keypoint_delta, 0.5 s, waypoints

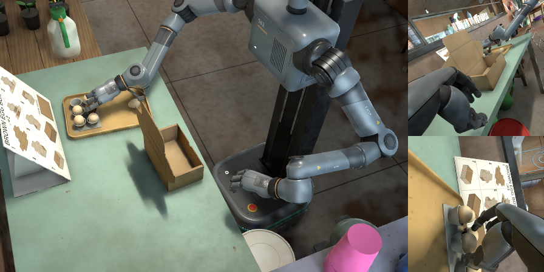R -383 1242 1192, -71 68 16, -50 -33 -80, 28, tips 17 16 124, 26 77 125, 6 44 72, -13 41 64. L 186 1189 795, -24 92 30, 89 33 -31, 31, tips 17 -23 124, 26 -71 125, 6 -70 124, -15 -71 121. Base. Camera 2080, 3 76 64, 100 -4 0

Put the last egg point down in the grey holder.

R503477502502502502498499494t500500500i500500500m500501502r500499503 L500500500496499501504502498t500499499i500500500r500500500 B500500500
